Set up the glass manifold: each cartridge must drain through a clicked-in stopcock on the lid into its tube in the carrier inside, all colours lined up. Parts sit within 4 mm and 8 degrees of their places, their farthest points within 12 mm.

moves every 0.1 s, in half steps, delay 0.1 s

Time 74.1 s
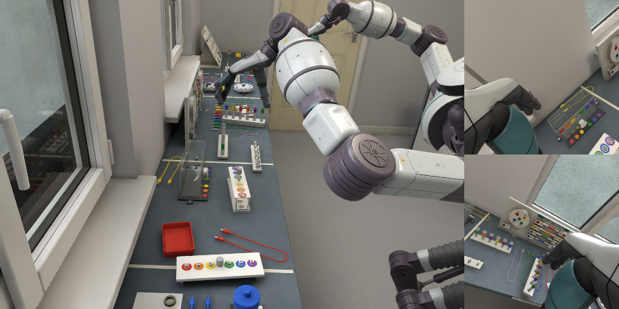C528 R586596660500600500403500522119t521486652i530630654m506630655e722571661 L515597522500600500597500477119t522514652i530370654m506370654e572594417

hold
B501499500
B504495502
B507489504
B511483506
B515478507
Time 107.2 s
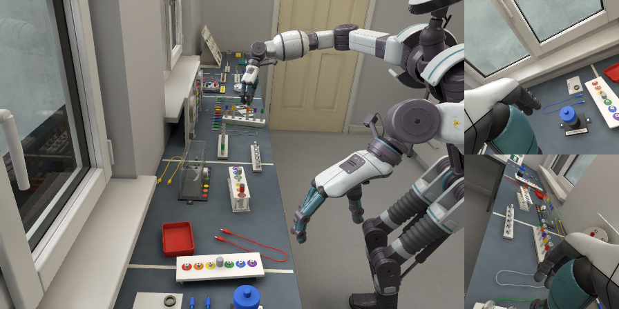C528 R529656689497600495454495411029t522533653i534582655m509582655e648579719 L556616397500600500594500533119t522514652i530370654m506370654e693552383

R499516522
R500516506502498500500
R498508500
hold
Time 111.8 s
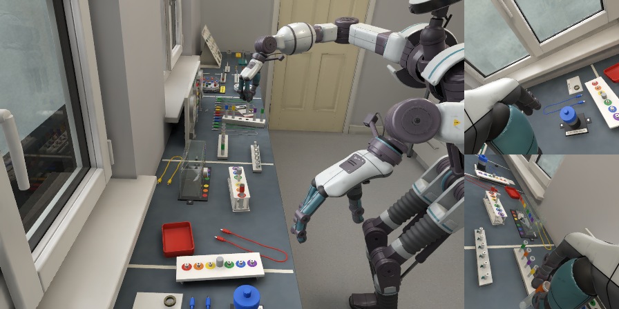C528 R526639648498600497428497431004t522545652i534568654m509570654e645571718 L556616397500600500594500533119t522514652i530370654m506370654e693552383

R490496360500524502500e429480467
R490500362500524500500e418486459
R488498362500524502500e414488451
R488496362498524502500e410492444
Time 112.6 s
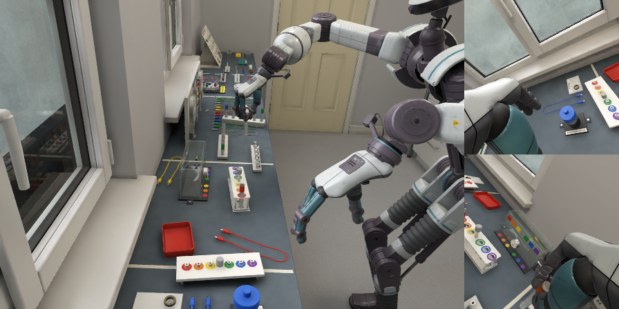C528 R522639590497600498409497459004t522545652i534568654m509570654e610566697 L556616397500600500594500533119t522514652i530370654m506370654e693552383

R492498360500524502500e402502390
R490498362500524502500e407502384
R488496362500524502500e413500373
R492502362500524500500e418504363
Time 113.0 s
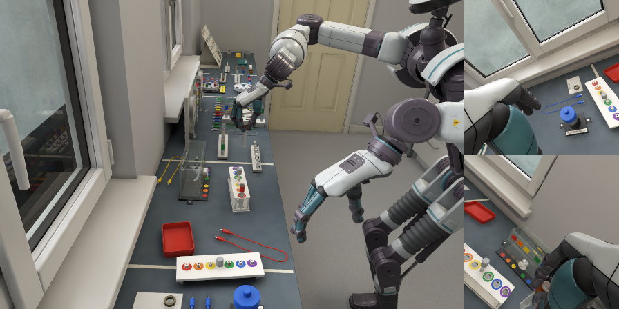C528 R520637561496600499403496476004t522545652i534568654m509570654e589565675 L556616397500600500594500533119t522514652i530370654m506370654e693552383

R493496366500522502500e430500363
R493498374500522502500e443502364
R494498390500520502500e457502378
R494500406500518500500e468504393
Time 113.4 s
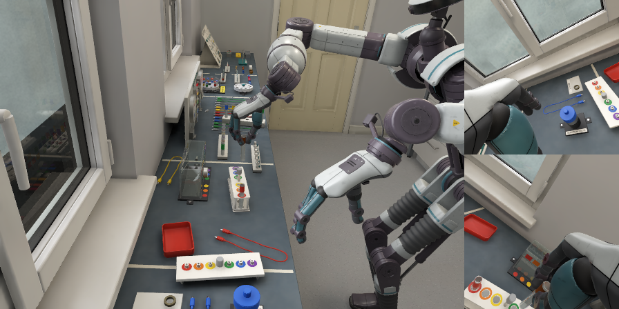C528 R518637532496600499400496493004t522545652i534568654m509570654e574566647 L555616397500600500594500533119t522514652i530370654m506370654e693552383

R495506428500514500500
R498514446500512502500
R497516470500508502500
R500522490
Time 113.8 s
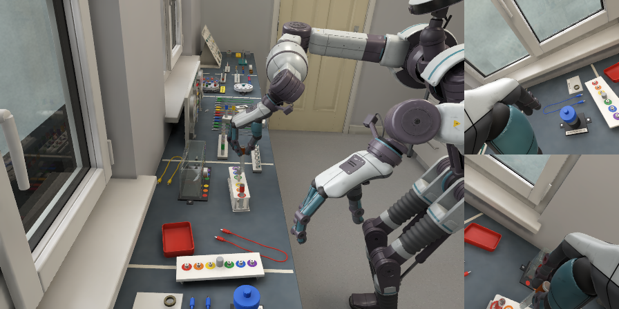C528 R517639516496600500400496504004t522545652i534568654m509570654e568568628 L556616397500600500594500533119t522514652i530370654m506370654e693552383

hold
R500506502500500502500
hold
hold
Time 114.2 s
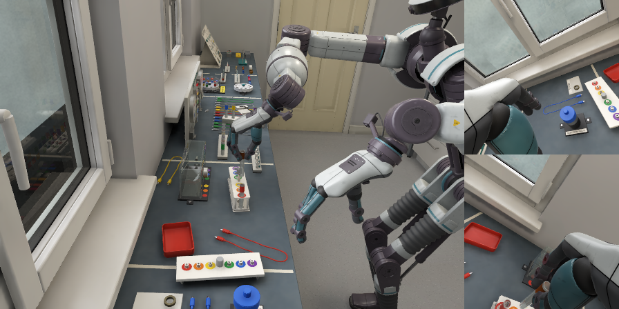C528 R516641515496600500400496506004t522545652i534568654m509570654e568570625 L556616397500600500594500533119t522514652i530370654m506370654e693552383

R502514500502502502500
R504530502504502504500e500508492
R504544502e500516492
R500544500m499493497e500520496
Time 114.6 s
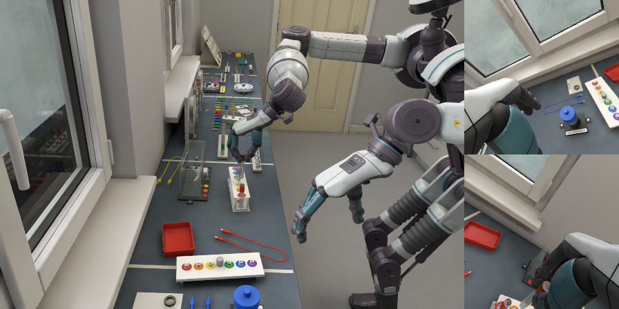C528 R517645515495600502400494506004t522545652i534568654m509570654e568571624 L556616397500600500594500533119t522514652i530370654m506370654e693552383

R500544500e498524496
R500532500e498518494
R500522500
R500516500
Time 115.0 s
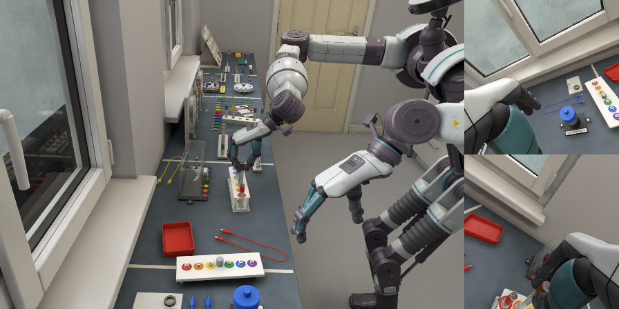C528 R517653515494600502400494507004t522545652i534568654m509569654e567575623 L556616397500600500594500533119t522514652i530370654m506370654e693552383

R500514500
R502514500
R500514500
R500516500
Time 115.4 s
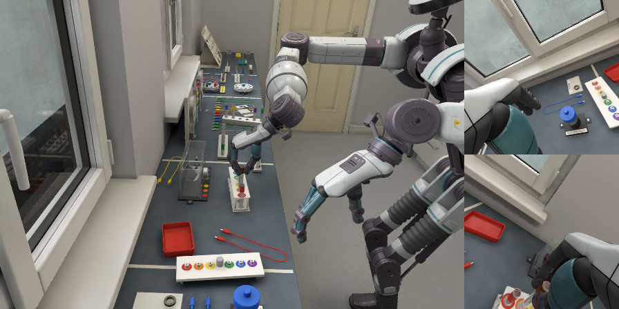C528 R517656515494600502400494506004t522545652i534568654m509569654e567577623 L556616397500600500594500533119t522514652i530370654m506370654e693552383

hold
hold
hold
R500500500
